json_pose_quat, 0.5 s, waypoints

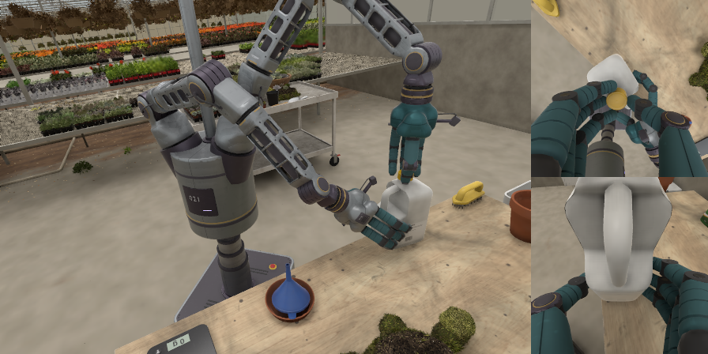R 133 750 82, -45 64 -62, 82 58 0, 109, tips 0 -71 232, 37 68 234, 0 67 235, -37 64 235. L 107 791 280, 1 0 -100, 100 3 1, 41, tips 0 30 232, 37 -17 231, 0 -39 234, -37 -17 232. Camera 1056 691 784, -81 -34 -49, -33 94 -10
{"right": {"position": [0.133, 0.750, 0.082], "rotation": [0.388, -0.412, -0.799, -0.203], "gripper": 0.109, "thumb": [0.000, -0.071, 0.232], "index": [0.037, 0.068, 0.234], "middle": [0.000, 0.067, 0.235], "ring": [-0.037, 0.064, 0.235]}, "left": {"position": [0.107, 0.791, 0.280], "rotation": [0.005, 0.698, 0.716, 0.003], "gripper": 0.041, "thumb": [0.000, 0.030, 0.232], "index": [0.037, -0.017, 0.231], "middle": [0.000, -0.039, 0.234], "ring": [-0.037, -0.017, 0.232]}}

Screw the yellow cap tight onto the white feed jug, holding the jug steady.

{"right": {"position": [0.132, 0.750, 0.082], "rotation": [0.387, -0.413, -0.799, -0.204], "gripper": 0.095, "thumb": [0.000, -0.054, 0.230], "index": [0.037, 0.057, 0.234], "middle": [0.000, 0.054, 0.234], "ring": [-0.037, 0.052, 0.234]}, "left": {"position": [0.108, 0.788, 0.277], "rotation": [0.006, 0.894, 0.449, 0.009], "gripper": 0.026, "thumb": [0.000, 0.017, 0.228], "index": [0.037, -0.015, 0.230], "middle": [0.000, -0.017, 0.228]}}
